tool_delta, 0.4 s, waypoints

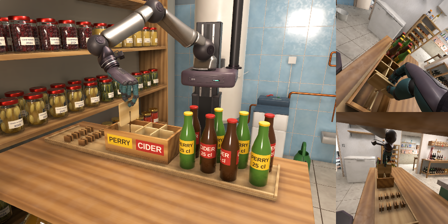R -145 223 876, 1 100 -2, 90 -2 -43, 0, tips 15 39 124, 24 54 125, 7 53 125, -10 43 56, -22 42 51. Camera 410, 0 28 96, 100 0 0

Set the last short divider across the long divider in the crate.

R499499515498499498500t501514495i498492497m499492496r500499500l501499500
